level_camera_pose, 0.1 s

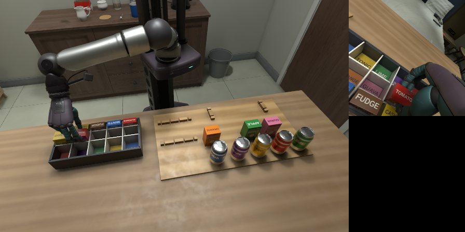R -359 535 412, 1 100 1, 15 1 -99, 34, tips 15 20 125, 24 69 126, 6 69 126, -10 43 55, -22 42 51. Base. Camera 623, -2 74 67, 100 3 0
R410634353501600501515501401034t500500500i500500500m500500500r500500500l500500500 B500500500

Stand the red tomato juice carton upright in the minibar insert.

R412628353501600501515501401044t500494500i500508500m500507499r500500501
